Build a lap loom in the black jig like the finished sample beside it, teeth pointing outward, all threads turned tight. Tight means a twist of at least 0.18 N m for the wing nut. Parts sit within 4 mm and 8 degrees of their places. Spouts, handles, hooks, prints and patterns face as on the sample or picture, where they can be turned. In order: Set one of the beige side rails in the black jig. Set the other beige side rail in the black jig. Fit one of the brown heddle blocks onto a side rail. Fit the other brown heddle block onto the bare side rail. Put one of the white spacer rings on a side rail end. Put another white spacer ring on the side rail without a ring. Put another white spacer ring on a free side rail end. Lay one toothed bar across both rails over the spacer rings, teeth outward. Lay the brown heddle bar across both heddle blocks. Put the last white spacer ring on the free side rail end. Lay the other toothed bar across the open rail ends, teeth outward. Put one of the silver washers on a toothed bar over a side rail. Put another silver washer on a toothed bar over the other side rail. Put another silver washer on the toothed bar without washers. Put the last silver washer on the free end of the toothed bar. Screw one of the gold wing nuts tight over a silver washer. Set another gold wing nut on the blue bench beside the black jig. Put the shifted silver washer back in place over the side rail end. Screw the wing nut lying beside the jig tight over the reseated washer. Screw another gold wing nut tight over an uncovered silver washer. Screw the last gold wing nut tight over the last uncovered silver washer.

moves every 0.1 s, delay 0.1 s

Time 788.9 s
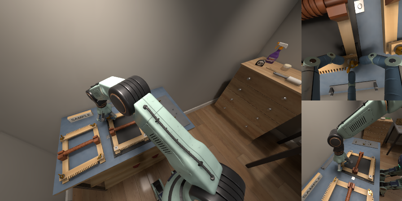C548 R423666357499600501402499520039t500473632i524514632m476514633e483561310

R500500500500447499500
R500500500500451499500
R500501500500469500500
R500500500500488500500
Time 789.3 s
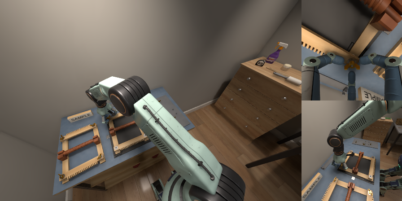C548 R423666357500600501414500450039t500473632i524514632m476514633e483561309

hold
R500500500
Rt500504501i496498501m505497500
R500500500500503500500
R500500500500506500500i496498500
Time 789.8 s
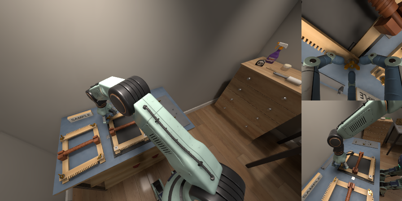C548 R423666357500600501416500446037t500474632i523513632m477513633e483561310

R500500499500508500500t500503500i495497500m505497500
R500500499500508500500t500503500i495497500m505497500
R500500499500505500500t500503500m505497500
R500500500500503500500t500504500i495497500m505497500
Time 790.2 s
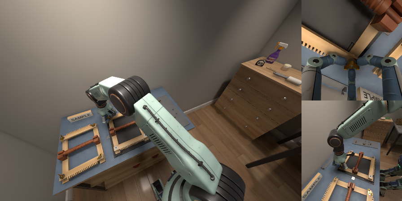C548 R423666357500600501411500455025t500478633i518510633m483510633e483561309

R500500500500504500500t500504500i495497500m505497500
R500500500500507500500t500504500i495497500m505497500
R500500500500515500500t500505499i495497499m500500499
R500500500500525500500t500505500i494497499m500500499
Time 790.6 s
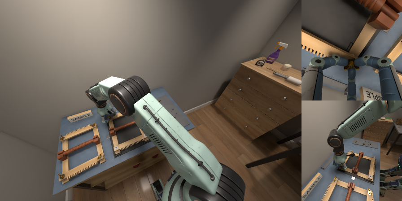C548 R423665357500600501408500461015t500483633i513507634m487507634e483561309

R500501500500537500500t500505500i493498499
R500500501500547500500t500505500i493498499
R500500501500551500500t500499499i493498498
R500501501500551501500t500502498i494499496m504497497
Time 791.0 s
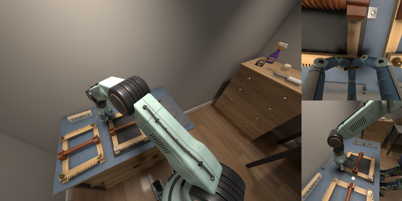C548 R423665357500600501401500512011t500488633i511504635m486508634e483561309

R500501501500552501500t500504496i491498493m507495495
R500500501500552500500t500506496i490498492m510494493
R500500501500551500500
R500500501500551500500
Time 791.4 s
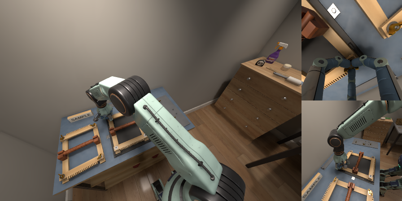C548 R423666357499600500437499578009t500489632i510503633m487508633e483561309

R501500500500552500500
R501500500500552500500
R500500500500552500500t500504498
R500500500500551500500
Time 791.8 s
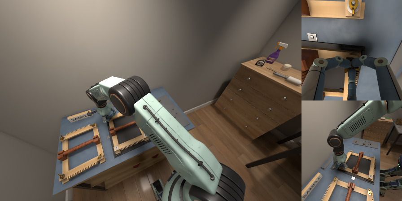C548 R423666357499600500508500600009t500489631i510503633m487508633e483561310

R501500499500551500500
R501499499501551500500
R501499499501552500500i489499493
R501500499500552500500
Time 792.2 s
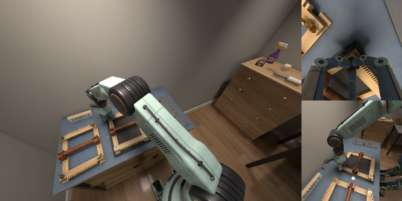C548 R423666357499600501575500566008t500489631i511502633m488509633e483561309

R501500499500551500500
R500500498500552500500
R500500498500552500500
R501500498500548500500i488500494m508493494
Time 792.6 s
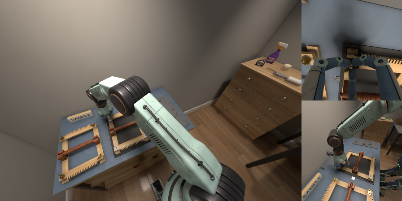C548 R423666357499600501600501496008t500489632i511502633m488508632e483561309

R501500498500530500500
hold
hold
hold
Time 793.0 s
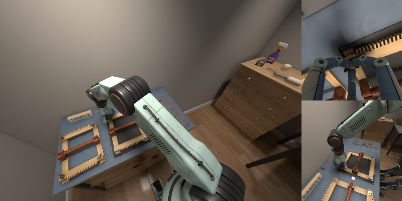C548 R423666357499600501587501451008t500489632i510502633m488507632e483561309

Rt500502499i494500497m504497497
R500500498500498500500t500501500i499500500m501500500
R500500498500496500500t500498500i502501500m498501500
R500500498500493499500t500496500i503503500m496502500
R500500498500487499500t500489501i511508499m491505500
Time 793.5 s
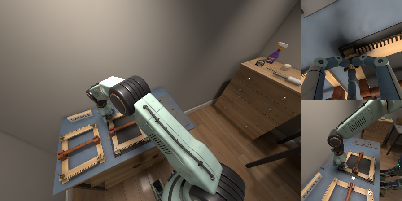C548 R423666357499600501589501454012t500487633i512502634m486508633e483561310

R500500499500478500500t500483501i515513499m489506500
R500499500500464500500t500488501i515513498m493504500
R500499500500452500500t500495499i507507499
R500500500500447500500i500501500
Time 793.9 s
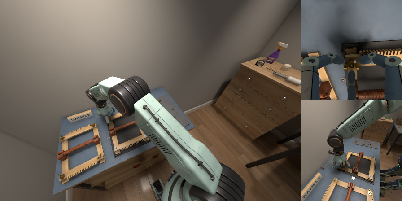C548 R423665357500600501600500495041t500472634i526514632m477513633e483561309

R500500500499447500500i497499501
R500500500499447500500
R500500500500446500500i498499500
R500500500500446500500
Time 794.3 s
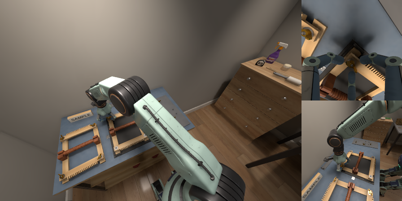C548 R423666357500600500573500568039t500472632i525514633m477513633e483561309

R500500500500447500500
R500501500500446500500
R500500500500446500500
R500500500499446500500
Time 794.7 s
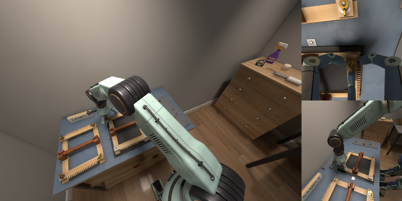C548 R423666357499600501502499600039t500472632i524514632m477513633e483561309

R500500500499447500500
R500500500500447500500
R500500500500446500500
R500500500500446500500
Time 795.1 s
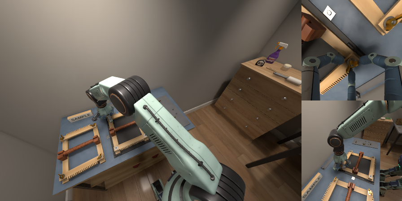C548 R423665357499600501430499571039t500472632i524514632m477513633e483561309

R500500500500446500500
R500500500500446500500
R500500500500446499500
R500500500500446499500
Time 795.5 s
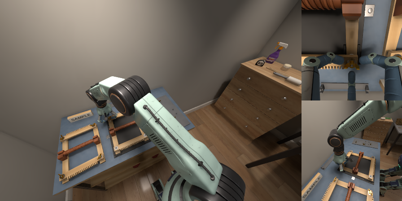C548 R423666357499600501400499499039t500472632i524514632m477513633e483561309

R500500500500446500500
R500500500500446500500
R500500500500446500500
R500500500500446500500
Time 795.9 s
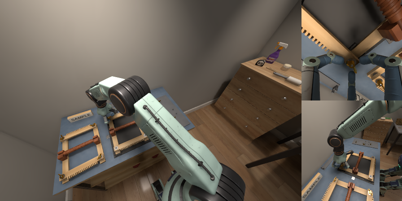C548 R423665357500600501432500427039t500472632i524514632m477513633e483561309

R500500500500447500500
R500500500500446500500
R500500500500449500500
R500500500500468500500
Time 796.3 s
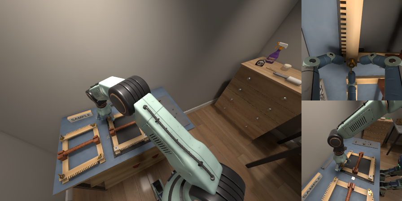C548 R423666357499600501504501400039t500472632i524514632m477513633e483561309

R500500500500488500500
hold
hold
R500500500500496500500t500505500i496498500m505497500
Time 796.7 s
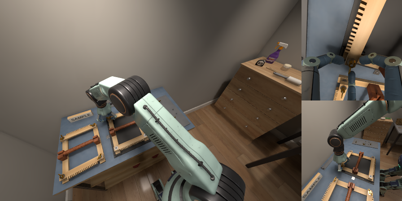C548 R423666357499600501523501403039t500472632i524514632m477513633e483561309

R500500500500492500500
R500500501500490500500i496498500
R500500501500491500500t500503500i496498500m505497500
Rt500503500i496498500m505497500
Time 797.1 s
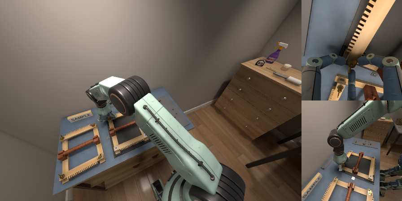C548 R423665357499600501534501406029t500477632i520512632m481511633e483561309

R500500500500500500500t500503500i496498500
R500500500500503500500t500503500i496498500m505497500
R500500500500507500500t500504500i496497500m500500499
R500500500500516500500t500504500i496497500
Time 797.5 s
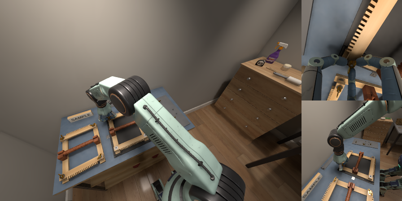C548 R423666357499600501534501406020t500481633i516509633m486508633e483561310

R500500500500526500500t500504500i496497500
R500500500500539500500t500504500i496498500m499500500
R500500501500549500500t500504500i496498500
R500500501500554500500t500502500i495498500
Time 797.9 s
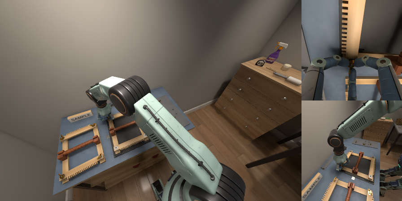C548 R423666357499600501488501401014t500485633i511506633m485510633e483561310

R500500500500554500500t500500499i498499499m501497499
R500500500500555500500t500502498i496497496m505495497
R500500501500556500500t500505496i493495493m508493494
R500500501500555500500
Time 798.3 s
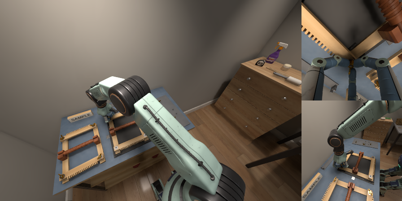C548 R423666357499600501420500440012t500486632i510506632m487510632e483561310

R500500501500555500500t500506497i493496495m505495497
R500500501500555500500m503496498
R500500501500556500500
R500500501500555500500
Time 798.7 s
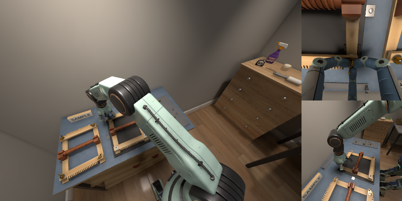C548 R423666357500600501402500518009t500487632i509505632m490509631e483561310

R500500500500555500500i493495495
R500500500500555500500
R501500500500555500500
R501500500500554500500
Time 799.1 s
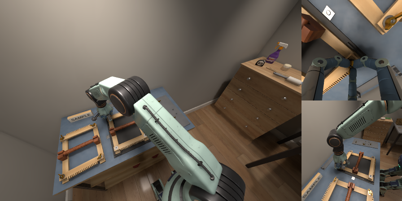C548 R423666357500600500446500584009t500487632i509505632m490509631e483562310

R501500500501555500500
R500500499501556500500t500506496i494495495m502494498
R500500499500555500500
R501500499500555500500
